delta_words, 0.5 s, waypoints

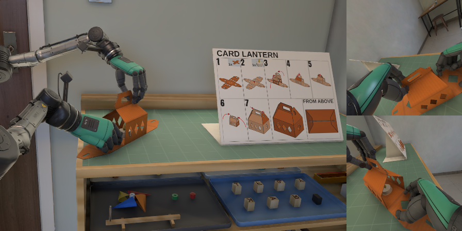R -164 359 878, 7 73 68, 100 0 -10, 32, tips 15 15 124, 15 80 125, 6 44 74, -10 40 66, -21 39 60. L -106 267 989, 18 98 -11, -87 21 46, 0, tips 15 -39 122, 20 -52 124, 4 -52 125, -12 -49 122, -27 -50 109. Base. Camera 374, 2 30 95, 100 -6 0

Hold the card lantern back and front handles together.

R up 6 near 3 tipaway 0 open 4t495497500i500502500m500500500r500500499l500500501 L right 1 down 3 tipaway 0t500488496i501511496m501507496r500500500l500499500 B500500500
